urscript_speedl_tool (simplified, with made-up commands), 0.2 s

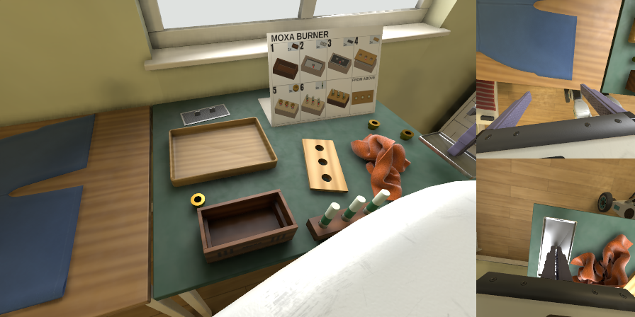R 604 412 403, 0 100 0, -96 0 -27, 3. L -425 278 56, 0 100 0, 86 0 50, 128. Base. Head -30 48. Camera 1291, 0 74 67, 100 0 0

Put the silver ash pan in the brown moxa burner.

right: speedl(in_tool([-0.006, 0.053, -0.164, -0.02, 0.02, -0.39]), a=5)
right: rq_move(255)
left: speedl(in_tool([0.000, 0.000, 0.000, 0.00, 0.00, 0.00]), a=5)
left: rq_move(0)
set_base([0.000, 0.000, 0.00])
set_head([0.00, 0.00])
